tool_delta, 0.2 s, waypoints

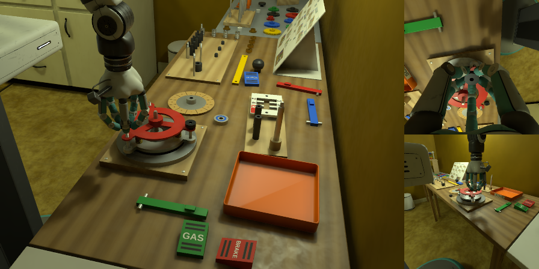R -177 476 737, 0 100 0, -23 0 97, 24, tips 0 -19 146, 19 -5 146, 12 17 146, -11 16 146, -19 -7 146. Camera 613, 1 56 83, 100 -2 0

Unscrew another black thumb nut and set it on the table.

R497447488500500536485t500510495i487502493m491489493r508489493l513506493
